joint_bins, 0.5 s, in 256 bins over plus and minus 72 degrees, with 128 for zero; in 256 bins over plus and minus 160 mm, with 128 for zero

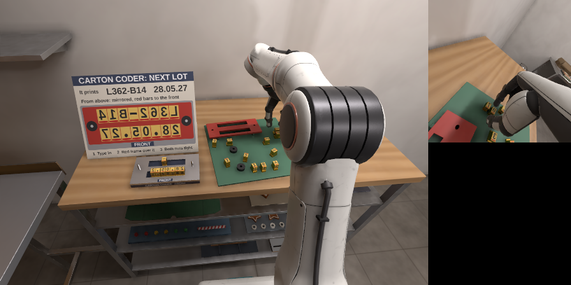R joints 3 22 84 -61 86 67, 665 -150 78, -1 5 -100, 10 -99 -5, 17, tips 29 33 177, 30 80 178, 9 62 105, -14 57 94, -31 56 87. Torso joints 381. Base. Camera 25 150 593, 73 -5 -68, -7 -100 0

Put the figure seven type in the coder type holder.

131 132 123 127 131 129 32 128 128 128 128 128 128 128 128 128 128 128 128 128 128 128 128 128 128 128
